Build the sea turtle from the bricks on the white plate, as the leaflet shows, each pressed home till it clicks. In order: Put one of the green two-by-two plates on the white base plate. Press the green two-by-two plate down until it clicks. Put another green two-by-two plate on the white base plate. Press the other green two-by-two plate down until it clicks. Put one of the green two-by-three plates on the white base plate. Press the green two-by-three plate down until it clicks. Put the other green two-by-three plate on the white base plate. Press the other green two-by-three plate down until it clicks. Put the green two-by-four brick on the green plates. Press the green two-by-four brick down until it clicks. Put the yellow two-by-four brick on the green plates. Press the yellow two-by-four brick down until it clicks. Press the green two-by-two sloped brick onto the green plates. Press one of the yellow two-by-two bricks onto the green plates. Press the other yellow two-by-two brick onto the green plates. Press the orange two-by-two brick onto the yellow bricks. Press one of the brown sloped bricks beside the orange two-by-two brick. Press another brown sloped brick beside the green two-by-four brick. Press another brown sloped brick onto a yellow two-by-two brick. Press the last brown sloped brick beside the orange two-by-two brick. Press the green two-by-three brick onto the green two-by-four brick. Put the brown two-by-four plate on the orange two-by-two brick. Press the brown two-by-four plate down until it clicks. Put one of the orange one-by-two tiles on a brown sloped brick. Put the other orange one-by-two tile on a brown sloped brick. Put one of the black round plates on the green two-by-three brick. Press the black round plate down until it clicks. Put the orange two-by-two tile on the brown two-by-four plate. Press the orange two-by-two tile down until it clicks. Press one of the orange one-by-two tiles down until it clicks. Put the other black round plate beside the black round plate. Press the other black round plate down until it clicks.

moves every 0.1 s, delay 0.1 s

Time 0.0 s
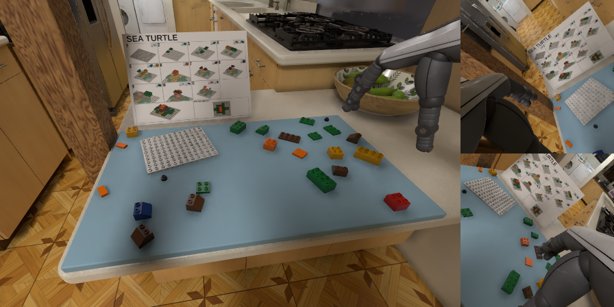C538 R558541320500600500462500592096t515488623i521606624m504606625e627533283 L466496319500600500539500408096t515512623i521394624m504394625e437488250 E477538

hold
R500497499 L501497499e501501503
R501490498e499493500 L501489498e503500506
R501481498501500500500e499486500 L501480497501500500500e507495507
R501475499e497482502 L501474497e512491505
R500472499e495481505 L501473499e517488502
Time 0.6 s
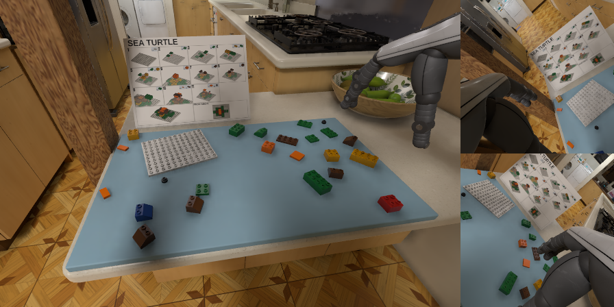C538 R558539322500600501462499592096t515488623i521606624m504606625e625534287 L465494321500600501539501408096t515512623i521394624m504394625e439492255 E477538

R500477500e496483504 L500477501e516486500
R500481501e498484501 L500482501e511487499
R499482501e497485501 L499483501e510487499
R499483501e496487503 L499483502e511487499
R499487502e497489502 L499487503e509490501
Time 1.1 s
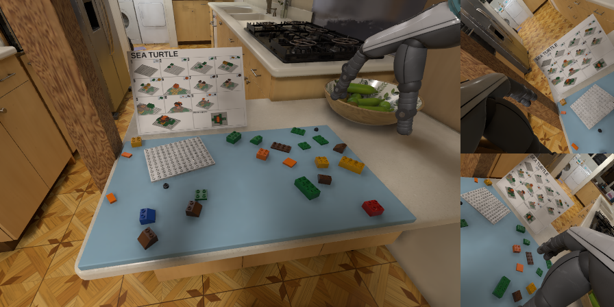C538 R555539327500600501462499592096t515488623i521606624m504606625e621537293 L463494327500600501539501408096t515512623i521394624m504394625e442496260 E477538

R499494502499500500500e498495501 L499495503499500500500e505497504
Re498500501 Le502502504
R500501501
L500500501
hold
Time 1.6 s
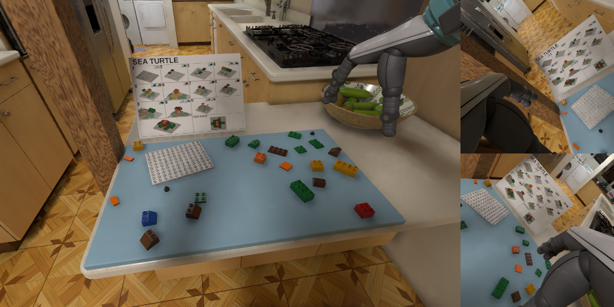C538 R554542330500600500462500592096t515488623i521606624m504606625e619540296 L462498330500600500539500408096t515512623i521394624m504394625e444500263 E477538

hold
B506501499
B517503496
B531505493
B544508491
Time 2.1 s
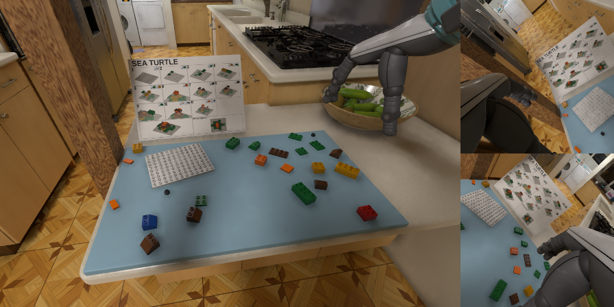C538 R554542330500600500462500592096t515488623i521606624m504606625e619540296 L462497330500600500538500408096t515512623i521394624m504394625e444500264 E477538

B553509490
B558510489
L500500500 B559510488
B556510488
B549508489
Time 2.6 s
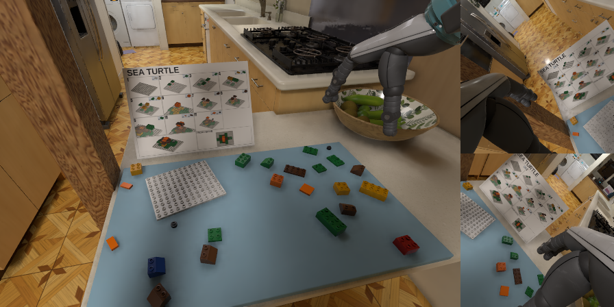C538 R554542330500600500462500592096t515488623i521606624m504606625e620539294 L462497330500600500538500408096t515512623i521394624m504394625e446499260 E477538

B540507491
B528505494
B514502497
hold
hold
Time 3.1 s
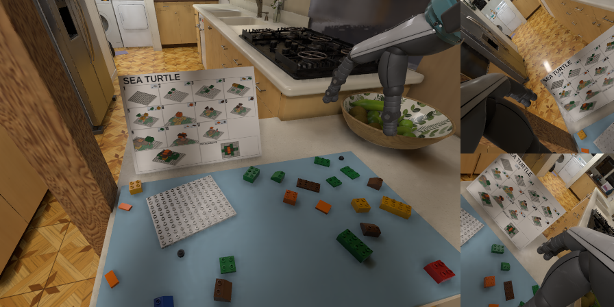C539 R554542330500600500462500592096t515488623i521606624m504606625e619539295 L462497330500600500538499408096t515512623i521394624m504394625e444499263 E477538

hold
hold
hold
hold
hold
hold
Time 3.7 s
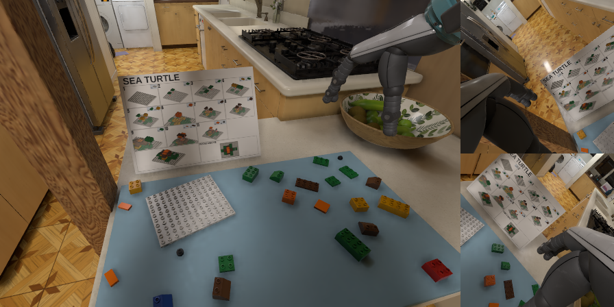C538 R554542330500600500462500592096t515488623i521606624m504606625e619540296 L462497330500600500538500408096t515512623i521394624m504394625e444500263 E477538

E500503
E498519
E496541
E495555
E496550
hold
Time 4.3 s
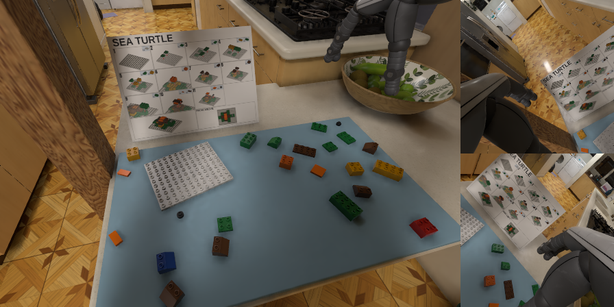C548 R553539332500600500460500592096t515488623i521606624m504606625e618536299 L460494331500600500540500408096t515512623i521394624m504394625e443496264 E476548

hold
hold
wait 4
Rm500499500
Ri498500500m500485500
Ri496500500m500453485
